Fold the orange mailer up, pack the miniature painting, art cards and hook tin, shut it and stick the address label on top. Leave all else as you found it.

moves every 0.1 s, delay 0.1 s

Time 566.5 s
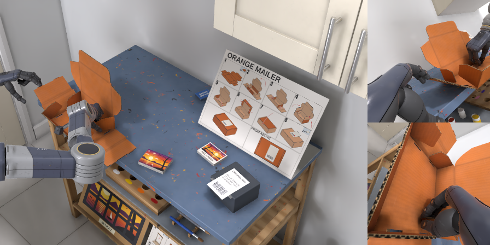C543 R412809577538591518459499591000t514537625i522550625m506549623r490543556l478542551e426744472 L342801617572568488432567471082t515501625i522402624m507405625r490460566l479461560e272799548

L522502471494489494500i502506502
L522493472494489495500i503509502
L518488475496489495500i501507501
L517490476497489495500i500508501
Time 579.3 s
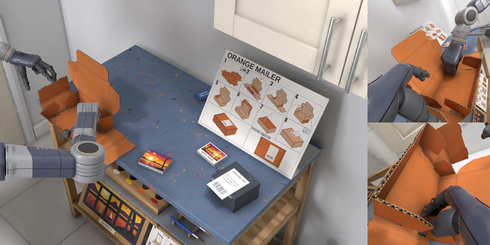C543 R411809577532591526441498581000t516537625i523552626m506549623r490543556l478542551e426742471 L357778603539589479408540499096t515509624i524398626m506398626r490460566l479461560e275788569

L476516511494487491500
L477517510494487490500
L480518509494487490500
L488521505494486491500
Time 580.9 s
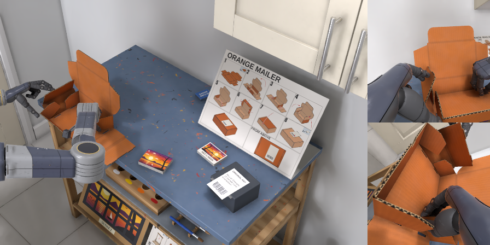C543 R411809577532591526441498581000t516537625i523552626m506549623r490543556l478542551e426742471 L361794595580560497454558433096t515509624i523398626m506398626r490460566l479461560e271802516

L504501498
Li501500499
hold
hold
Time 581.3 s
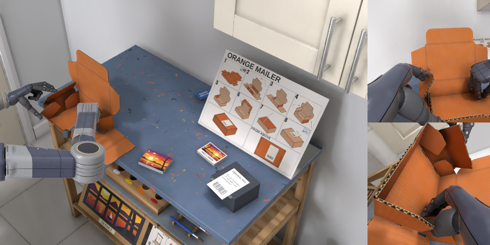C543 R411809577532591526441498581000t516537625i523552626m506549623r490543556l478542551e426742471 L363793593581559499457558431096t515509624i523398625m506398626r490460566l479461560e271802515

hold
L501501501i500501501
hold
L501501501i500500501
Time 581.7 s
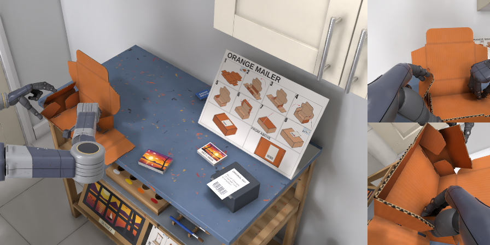C543 R411809577532591526441498581000t516537625i523552626m506549623r490543556l478542551e426742471 L363793593581559498457558431096t515509624i524398625m506398626r490460566l479461560e271802515

hold
L501501501
hold
L503501502500501500500t500494500i500507500m500508500
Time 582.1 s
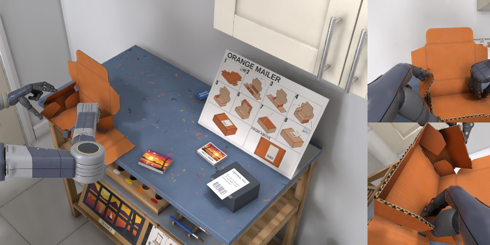C543 R411809577532591526441498581000t516537625i523552626m506549623r490543556l478542551e426742471 L363793593581559499457558431096t515509624i524397625m506398626r490460566l479461560e271802515

L505501503501503498500i500511500m500510500
L509502503503505497500m500504500
L512502501504506497500t499500500i500499500
L513503498503507497500t499491502i500499501m500502500r500500499l500500499
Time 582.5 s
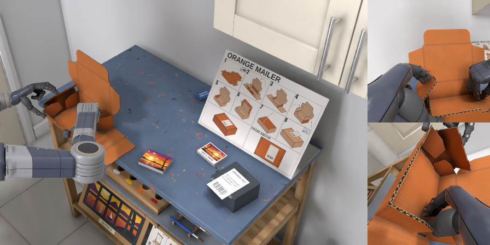C543 R411809577532591526441498581000t516537625i523552626m506549623r490543556l478542551e426742471 L366794594583556496455561435083t516504624i524407625m506405626r490460566l479461560e271802518

L512505497503507497500t500491502r500500498l500499498
L511505498503508498500t501491501i499504500m500505500r500500497
L509505498502509500500i499504500l500500498
L507505499501509503500i500502500
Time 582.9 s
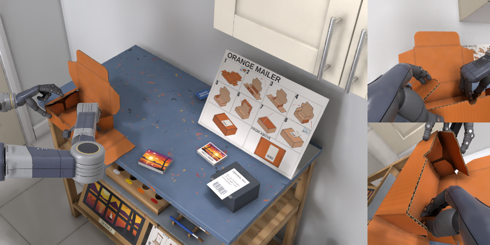C543 R411809577532591526441498581000t516537625i523552626m506549623r490543556l478542551e426742471 L371795592584554488450566444075t515498625i524407626m506408625r491460564l479460558e272803523

L505506500500509506500t500497500i500501500m500503500
L504505501499507506500t499497500i500501500m500504500r499500499
L502503502499503504500i500502500
Lt499496500i500502500l501499499
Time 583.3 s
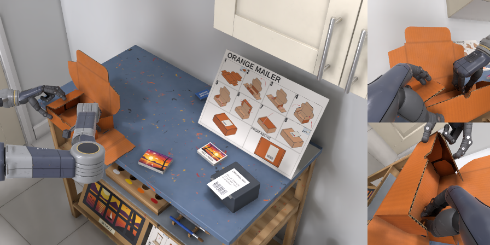C543 R411809577532591526441498581000t516537625i523552626m506549623r490543556l478542551e426742471 L372797592578559479440562450071t517495625i523409626m507410625r490460563l478461557e273802530

L501501501500500500500r500499499
Lt498496500r500499498l500499498
Li500501500m499503500r500499498
L503502501500501503500t498498500m499502500r500499498l500500498
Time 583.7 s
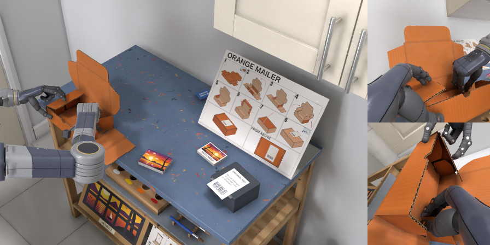C543 R411809577532591526441498581000t516537625i523552626m506549623r490543556l478542551e426742471 L372797592578559479439562450069t517494625i523410626m507410625r490459561l478460555e273802531

L505504500500504508500t498500500i500499500r500500499
L506507500500504512500t498501500m500501500l501500500
L507509501498502514500r500501502l501500501e500497520
L505507501498500511500t499501499i500499499m500499500l501501502
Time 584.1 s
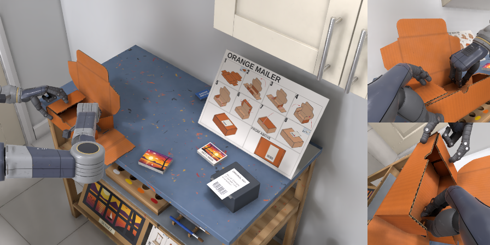C543 R411809577532591526441498581000t516537625i523552626m506549623r490543556l478542551e426742471 L373799591568569475430553453070t516495625i523410626m507411625r490459560l479460554e274802536

Lt499501499r500500503l500501502
L502501501r500500502l500500502
Li500499500r500500502l500500502
L501501501t499500500
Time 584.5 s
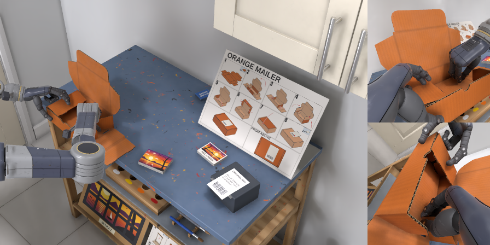C543 R411809577532591526441498581000t516537625i523552626m506549623r490543556l478542551e426742471 L374800591564573475426548452073t516498624i523409625m507410625r490459563l478460557e274801539

hold
L500500500501501505500m499500500r500500501
L499498499502502512500t499501500i500499500m499498500l500500501
L498496499503502516500t499502500i500498500m499497500r500500502
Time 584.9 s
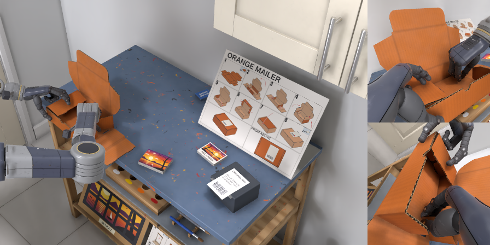C543 R411809577532591526441498581000t516537625i523552626m506549623r490543556l478542551e426742471 L373800591559577475424544453075t516499624i523408625m507408625r490459564l479461558e274801540

L498495499504502517500i500497500l500500501
L498496498504503518500i500498500
L498496497504503518500
L497496499504503517500
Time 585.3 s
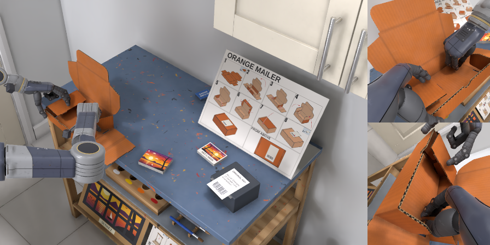C543 R411809577532591526441498581000t516537625i523552626m506549623r490543556l478542551e426742471 L371798591537591479413526458081t515501624i524406625m507403625r490459566l478461559e276798550

L498497501504505515500
L499499503504510511500m499504500
L499500504505514505500m499505501
L500501506505516502500
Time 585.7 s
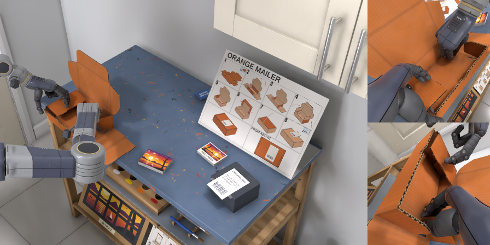C543 R411809577532591526441498581000t516537625i523552626m506549623r490543556l478542551e426742471 L370797591517597483405511470081t515501624i524406625m506403625r490459566l478461559e280793562

L500501507505517502500m500505501
L500501507505517501500
L501502507504517501500
L501502507504517501500m500502500
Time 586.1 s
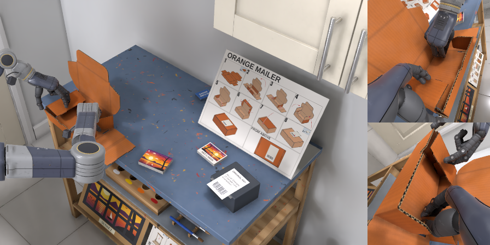C543 R411809577532591526441498581000t516537625i523552626m506549623r490543556l478542551e426742471 L369797594512598487401511496079t515501624i524406625m506407626r490459566l478461559e281789568

L500501507505517501500
L500501506505517502500
L501501506505517502500m499500500
L501503507503516499500
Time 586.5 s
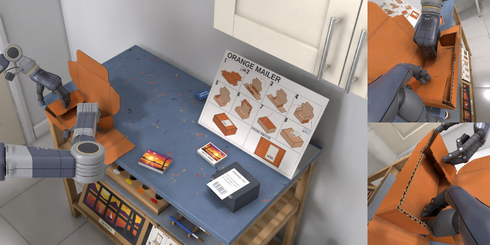C543 R411809577532591526441498581000t516537625i523552626m506549623r490543556l478542551e426742471 L369797597507599492403509524079t515501624i524406625m506407625r490459566l478461559e283784574

L501505508499515495500
L502506508497515493500m500499500
L504507508496515492500
L504508507495514491500
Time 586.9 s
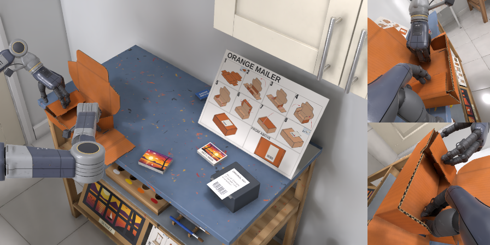C543 R411809577532591526441498581000t516537625i523552626m506549623r490543556l478542551e426742471 L370798600513599489413517546079t515501624i524406625m506407625r490459566l478461559e285780578

L504508507495513490500
L504508508496514490500
L504507508496514491500
L503505506497510493500
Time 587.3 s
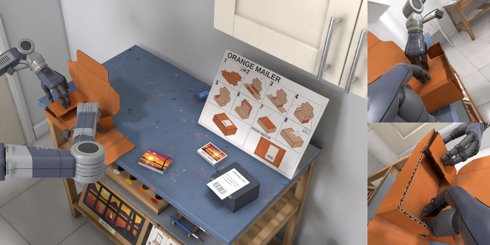C543 R411809577532591526441498581000t516537625i523552626m506549623r490543556l478542551e426742471 L371801603523595479426531560080t515501624i524406625m506405625r490459566l478461559e290776580

L502503503499505497500
L501502501500501500500
hold
Li500502500
L501503499499499500500t500490500i500501500
